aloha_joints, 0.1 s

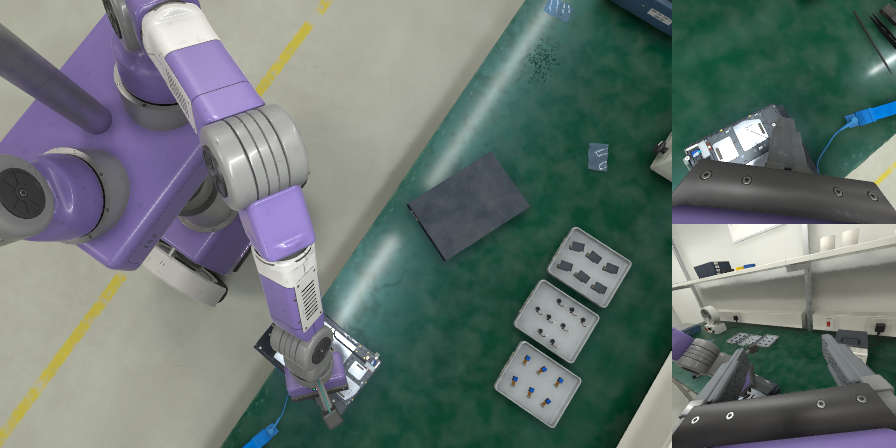R joints 39 20 -10 121 94 72 21, 463 -340 295, 86 50 -9, 50 -86 4, 94. L joints -27 72 -1 81 113 -7 46, 559 -178 46, 43 -38 -82, -67 -74 0, 0. Torso joints 249. Camera 470 -9 932, -9 12 -99, 82 57 0
[-0.472, 1.259, -0.016, 1.407, 1.964, -0.116, 0.806, 0.00, 0.687, 0.351, -0.169, 2.109, 1.636, 1.258, 0.367, 1.00, 0.249]

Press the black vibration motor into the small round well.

[-0.481, 1.273, -0.033, 1.401, 1.961, -0.101, 0.820, 0.00, 0.687, 0.352, -0.169, 2.108, 1.636, 1.258, 0.368, 1.00, 0.249]
